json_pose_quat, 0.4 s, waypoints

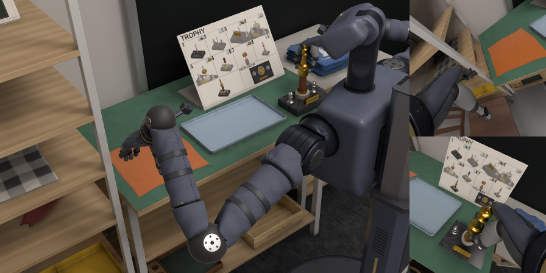R 469 -348 935, 4 33 -94, 100 -7 1, 33, tips 14 22 124, 25 69 126, 7 70 125, -10 42 56, -22 42 51. L 408 454 1009, 0 0 -100, -100 0 0, 96, tips 15 12 123, 21 -106 124, 4 -106 125, -13 -107 122, -28 -104 102. Base. Camera -546 1112 1918, 59 -55 -59, -71 -70 -6
{"right": {"position": [0.469, -0.348, 0.935], "rotation": [0.110, -0.721, -0.672, -0.129], "gripper": 0.033, "thumb": [0.014, 0.022, 0.124], "index": [0.025, 0.069, 0.126], "middle": [0.007, 0.070, 0.125], "ring": [-0.010, 0.042, 0.056], "little": [-0.022, 0.042, 0.051]}, "left": {"position": [0.408, 0.454, 1.009], "rotation": [0.000, 0.707, -0.707, -0.001], "gripper": 0.096, "thumb": [0.015, 0.012, 0.123], "index": [0.021, -0.106, 0.124], "middle": [0.004, -0.106, 0.125], "ring": [-0.013, -0.107, 0.122], "little": [-0.028, -0.104, 0.102]}, "base": [0.000, 0.000, 0.000]}

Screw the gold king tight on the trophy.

{"right": {"position": [0.468, -0.346, 0.934], "rotation": [0.058, -0.908, -0.384, -0.157], "gripper": 0.018, "thumb": [0.019, 0.056, 0.112], "index": [0.021, 0.048, 0.119], "middle": [0.006, 0.053, 0.119], "ring": [-0.011, 0.044, 0.055]}, "left": {"position": [0.407, 0.454, 1.009]}}
